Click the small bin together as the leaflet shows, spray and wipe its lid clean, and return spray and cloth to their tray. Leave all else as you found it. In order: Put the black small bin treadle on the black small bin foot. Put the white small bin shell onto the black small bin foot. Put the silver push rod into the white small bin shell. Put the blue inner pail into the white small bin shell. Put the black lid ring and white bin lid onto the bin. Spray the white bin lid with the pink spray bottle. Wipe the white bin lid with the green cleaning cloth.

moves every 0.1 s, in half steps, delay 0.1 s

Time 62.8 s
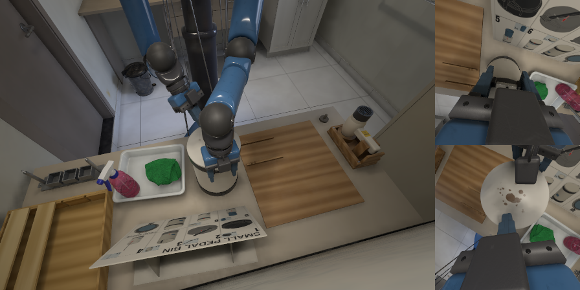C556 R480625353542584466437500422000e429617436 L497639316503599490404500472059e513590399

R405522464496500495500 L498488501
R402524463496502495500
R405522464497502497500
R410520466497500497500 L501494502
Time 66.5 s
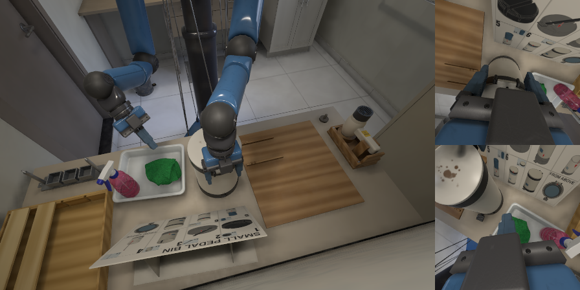C556 R441631338549579463433507426000e419616433 L498635314502599490404499472080e513587397

R501458502531532471540 L519446509497500499500
R501460502533532470540 L537456514495500498500
R503462501533532472540 L559474519492502497500
R503464501535532471540 L576486523490502498500
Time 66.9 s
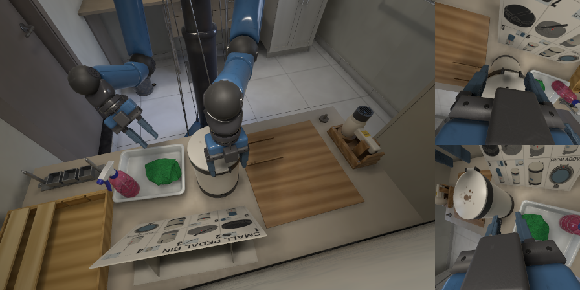C556 R442623339558576469423539450042e417615427 L502624315503599487404500472080e515589398

R503464501535530471528 L582494527490502498500
R503468501535530471500 L583494529490502498500
R502470499535532471500 L583494529489500496500
R500474500536530473500 L582494527489500496500
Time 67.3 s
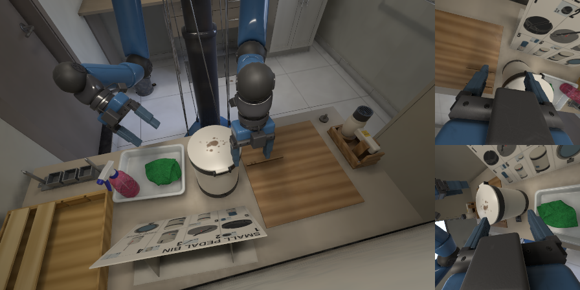C556 R442615339567569474426565483085e415613423 L520621321504598479403499474080e523597406

R498478501536528473500 L582492527489502496500
R498482501538528472500 L582492527489502496500
R500488500539528474500 L582494527490502498500
R499494498539526474500 L582494527490502498500
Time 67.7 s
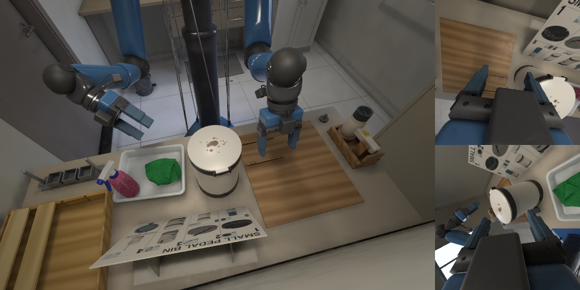C556 R442610339575561476442579519085e413612421 L538620327507595471403499475080e531603414

R497496499541524473500 L583492528489500496500
R497496499543522474500 L582492527489500496500
R497496499544522476500 L582492527489502496500
R497496499544520476500 L582494527489502496500
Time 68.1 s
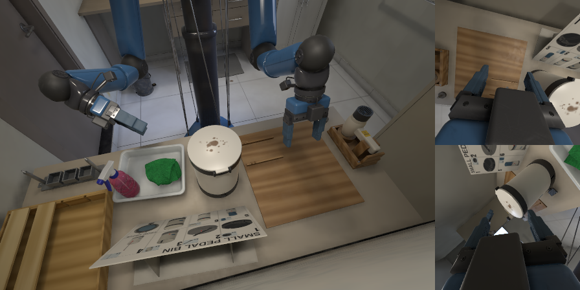C556 R442609339583552480465577554085e412612420 L557618333508593463403499476080e538607421

R497496499544520476500 L582492527489500496500
R497496499546520475500 L583492529490502498500
R495496498546518475500 L583492528489502496500
R495496498544518476500 L582492527489500496500
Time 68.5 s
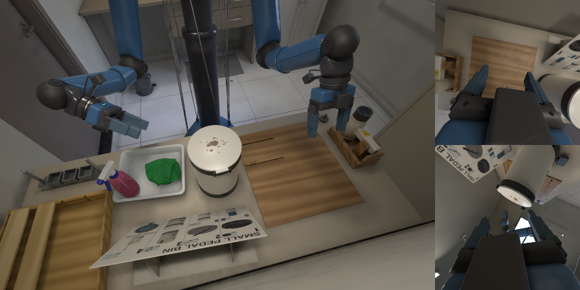C556 R441608338589542483489557581085e410611420 L575617339509589456402499478080e544609426

R495496498544516476500 L582492527489500496500
R497496497546516475500 L578492526490502498500
R496496495543516479500 L570494523490502498500
R495496498537512481500 L559494519492500497500
